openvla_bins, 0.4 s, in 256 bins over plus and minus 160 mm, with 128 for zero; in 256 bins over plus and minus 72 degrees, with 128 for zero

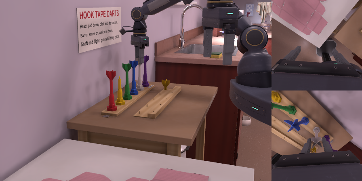R 19 -150 1584, 0 97 26, -42 -23 88, 38. L 208 -89 820, 1 97 26, -18 -25 95, 110. Camera 1266, 0 -97 -26

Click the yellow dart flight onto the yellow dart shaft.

128 117 125 128 128 128 88 128 128 128 128 128 128 255
